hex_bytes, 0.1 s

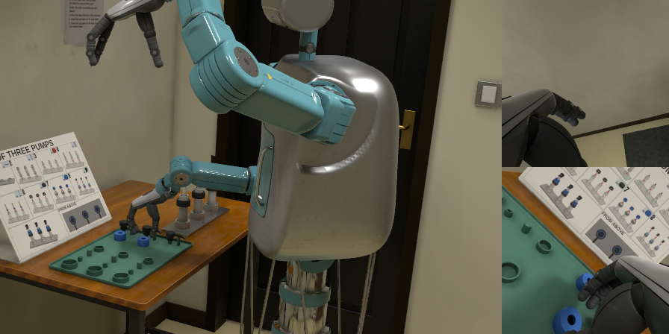R -260 715 1872, 0 100 0, -92 0 39, 41, tips 15 19 124, 21 75 125, 4 75 126. L -221 156 1294, 0 100 0, 99 0 11, 96, tips 15 12 123, 21 -106 124, 4 -106 125. Base. Camera 761, 2 26 97, 100 -7 0

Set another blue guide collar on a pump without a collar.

7F67FB851800800800916800800800800800800800800800800800800800800800000800800800800800800800800800800800800
